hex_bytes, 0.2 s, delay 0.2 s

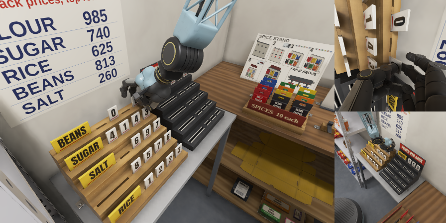R -102 374 555, -51 77 39, -60 -64 47, 0, tips 0 7 165, 30 50 178, 0 29 179, -30 -25 119. Camera 1364, 0 61 80, 100 -1 0

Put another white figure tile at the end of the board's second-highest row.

7FC89D706800800800FFF800800800800800800800800800800800800
